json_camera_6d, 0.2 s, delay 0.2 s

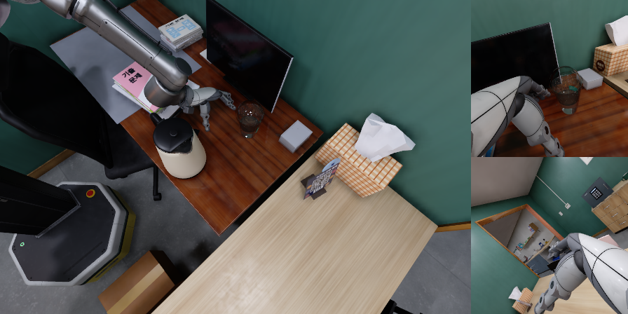R -448 526 208, 66 -66 35, 75 56 -35, 104, tips 9 -10 133, 25 112 135, 7 113 135, -11 113 131. L -53 -140 777, 31 55 77, -66 71 -24, 104, tips 9 10 133, 25 -110 136, 6 -113 135, -11 -113 131. Camera 780, 1 -39 -92
{"right": {"position": [-0.448, 0.526, 0.208], "rotation": [-0.033, -0.493, -0.869, 0.750, 0.562, -0.347], "gripper": 0.104, "thumb": [0.009, -0.010, 0.133], "index": [0.025, 0.112, 0.135], "middle": [0.007, 0.113, 0.135], "ring": [-0.011, 0.113, 0.131]}, "left": {"position": [-0.053, -0.140, 0.777], "rotation": [0.685, 0.431, -0.587, -0.657, 0.714, -0.242], "gripper": 0.104, "thumb": [0.009, 0.010, 0.133], "index": [0.025, -0.110, 0.136], "middle": [0.006, -0.113, 0.135], "ring": [-0.011, -0.113, 0.131]}}

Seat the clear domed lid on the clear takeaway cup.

{"right": {"position": [-0.448, 0.526, 0.208], "rotation": [-0.034, -0.493, -0.869, 0.750, 0.562, -0.348], "gripper": 0.104, "thumb": [0.009, -0.010, 0.133], "index": [0.025, 0.112, 0.135], "middle": [0.007, 0.113, 0.135], "ring": [-0.011, 0.113, 0.131]}, "left": {"position": [-0.051, -0.138, 0.777], "rotation": [0.685, 0.431, -0.587, -0.658, 0.713, -0.243], "gripper": 0.104, "thumb": [0.009, 0.010, 0.133], "index": [0.025, -0.112, 0.135], "middle": [0.006, -0.113, 0.135], "ring": [-0.012, -0.113, 0.131]}}
